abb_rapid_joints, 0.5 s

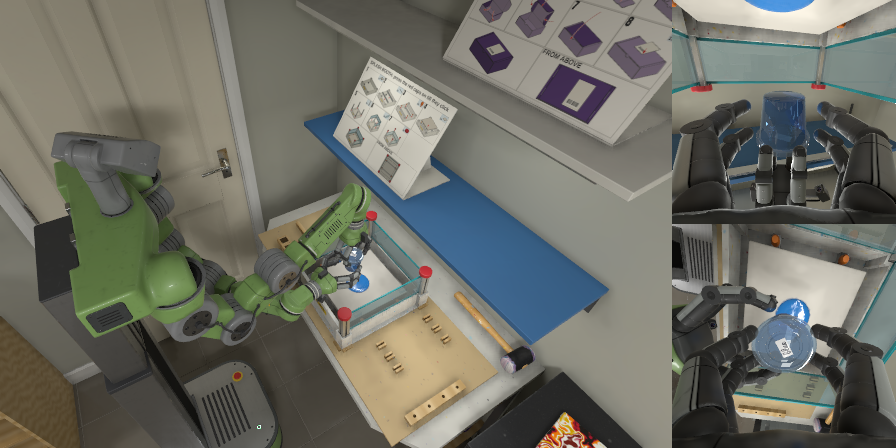R joints -13 32 67 13 59 -146 58, 616 -76 223, 0 1 -100, 97 24 0, 57, tips 19 -36 146, 18 37 146, -18 36 146, -18 -36 146. L joints -52 -2 41 60 -60 -79 11, 595 -81 191, 97 25 -7, -25 97 0, 74, tips 19 45 147, 18 -45 147, -18 -46 147, -18 46 147. Torso joints 688. Base. Camera 117 -812 1240, 36 61 -70, 86 -51 0
T_ROB_R: MoveAbsJ [-12.7,32.0,67.2,13.2,59.3,-146.3,57.8], vmax, fine, tool0;
T_ROB_R: g_MoveTo 57.0;
T_ROB_R: Set_thumb [18.9,-35.6,145.8];
T_ROB_R: Set_index [18.4,37.4,145.8];
T_ROB_R: Set_middle [-18.4,36.1,146.0];
T_ROB_R: Set_ring [-18.4,-36.4,145.7];
T_ROB_L: MoveAbsJ [-51.5,-2.4,41.1,60.2,-59.7,-78.9,11.2], vmax, fine, tool0;
T_ROB_L: g_MoveTo 73.9;
T_ROB_L: Set_thumb [18.8,44.7,146.6];
T_ROB_L: Set_index [18.4,-45.1,147.0];
T_ROB_L: Set_middle [-18.4,-45.8,146.7];
T_ROB_L: Set_ring [-18.4,45.7,146.7];
Set_torso [688.3];
Set_base [0.0,0.0,0.0];

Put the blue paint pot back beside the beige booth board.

T_ROB_R: MoveAbsJ [-8.9,30.1,72.1,12.3,61.2,-149.2,54.8], vmax, fine, tool0;
T_ROB_R: g_MoveTo 41.9;
T_ROB_R: Set_thumb [17.4,1.6,131.8];
T_ROB_R: Set_index [27.4,-15.6,121.8];
T_ROB_R: Set_middle [-10.4,-15.7,120.1];
T_ROB_R: Set_ring [-10.4,15.8,121.7];
T_ROB_L: MoveAbsJ [-51.7,-19.6,54.1,74.5,-39.9,-79.2,-12.6], vmax, fine, tool0;
T_ROB_L: g_MoveTo 74.3;
T_ROB_L: Set_thumb [18.8,45.4,146.6];
T_ROB_L: Set_index [18.4,-45.3,147.1];
T_ROB_L: Set_middle [-18.4,-45.9,146.7];
T_ROB_L: Set_ring [-18.4,45.4,146.7];
